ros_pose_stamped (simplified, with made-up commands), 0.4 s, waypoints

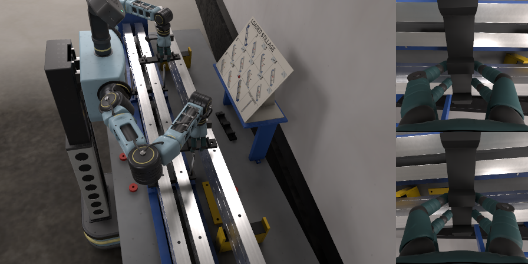R 351 -292 300, 0 0 -100, 5 100 0, 33, tips 19 -25 130, 19 24 130, -19 24 131, -19 -25 131. L 336 304 299, 0 0 -100, -1 100 0, 33, tips 19 23 130, 19 -27 130, -19 -25 130, -19 24 130. Base. Camera 77 -1065 1265, 23 64 -74, 96 -25 8
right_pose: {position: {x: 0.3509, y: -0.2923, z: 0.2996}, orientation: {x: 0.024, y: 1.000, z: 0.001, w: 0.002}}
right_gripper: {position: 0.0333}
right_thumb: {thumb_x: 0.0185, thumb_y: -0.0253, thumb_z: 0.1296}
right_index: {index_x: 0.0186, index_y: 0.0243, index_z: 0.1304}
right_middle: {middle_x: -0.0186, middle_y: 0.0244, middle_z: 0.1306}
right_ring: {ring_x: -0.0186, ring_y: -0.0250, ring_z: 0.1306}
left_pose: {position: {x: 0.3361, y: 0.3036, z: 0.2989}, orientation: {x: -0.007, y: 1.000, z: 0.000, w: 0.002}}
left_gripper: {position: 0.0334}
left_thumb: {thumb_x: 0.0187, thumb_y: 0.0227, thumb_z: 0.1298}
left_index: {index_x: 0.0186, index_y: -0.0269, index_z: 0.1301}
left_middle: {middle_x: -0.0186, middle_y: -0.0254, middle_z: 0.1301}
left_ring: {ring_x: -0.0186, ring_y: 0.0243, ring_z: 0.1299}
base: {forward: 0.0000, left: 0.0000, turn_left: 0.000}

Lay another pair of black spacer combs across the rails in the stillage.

right_pose: {position: {x: 0.3448, y: -0.2955, z: 0.3005}, orientation: {x: -0.005, y: 1.000, z: -0.003, w: -0.001}}
right_gripper: {position: 0.0187}
right_thumb: {thumb_x: 0.0185, thumb_y: -0.0025, thumb_z: 0.1212}
right_index: {index_x: 0.0186, index_y: -0.0120, index_z: 0.1126}
right_middle: {middle_x: -0.0186, middle_y: -0.0119, middle_z: 0.1127}
right_ring: {ring_x: -0.0186, ring_y: 0.0127, ring_z: 0.1118}
left_pose: {position: {x: 0.3365, y: 0.3037, z: 0.2991}, orientation: {x: -0.007, y: 1.000, z: 0.000, w: 0.002}}
left_gripper: {position: 0.0186}
left_thumb: {thumb_x: 0.0187, thumb_y: -0.0006, thumb_z: 0.1208}
left_index: {index_x: 0.0186, index_y: 0.0055, index_z: 0.1166}
left_middle: {middle_x: -0.0186, middle_y: 0.0096, middle_z: 0.1131}
left_ring: {ring_x: -0.0186, ring_y: -0.0067, ring_z: 0.1169}
base: {forward: -0.0001, left: 0.0000, turn_left: 0.000}
